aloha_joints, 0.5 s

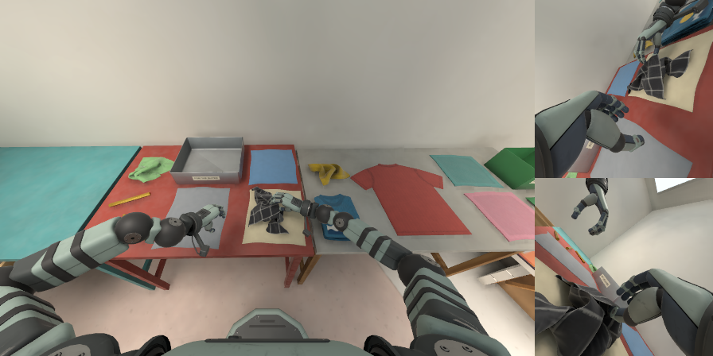R joints 41 38 114 80 10 -27 -133, 543 -31 873, 31 67 -68, 27 62 74, 22, tips 13 22 104, 18 56 105, 3 57 105, -11 57 102. L joints 54 68 115 135 46 38 -76, 434 175 930, 17 -6 -98, -88 45 -17, 44, tips 12 -11 105, 17 -68 106, 3 -68 105, -10 -69 102. Torso joints 770. Base. Head 0 48. Camera 133 1 1501, 67 0 -75, 0 -100 0
[0.939, 1.193, 2.012, 2.348, 0.798, 0.662, -1.330, 0.55, 0.012, -0.011, 0.105, 0.017, -0.068, 0.106, 0.003, -0.068, 0.105, -0.010, -0.069, 0.102, 0.723, 0.659, 1.990, 1.391, 0.173, -0.463, -2.321, 0.27, 0.013, 0.022, 0.104, 0.018, 0.056, 0.105, 0.003, 0.057, 0.105, -0.011, 0.057, 0.102, 0.770, 0.000, 0.000, 0.000, 0.000, 0.838]

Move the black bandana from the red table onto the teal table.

[0.939, 1.193, 2.012, 2.348, 0.798, 0.662, -1.330, 0.55, 0.013, -0.011, 0.105, 0.017, -0.068, 0.106, 0.003, -0.068, 0.105, -0.010, -0.069, 0.102, 0.722, 0.659, 1.989, 1.396, 0.171, -0.459, -2.321, 0.28, 0.013, 0.022, 0.104, 0.018, 0.057, 0.105, 0.003, 0.057, 0.105, -0.011, 0.058, 0.102, 0.770, 0.000, 0.000, 0.000, 0.000, 0.838]
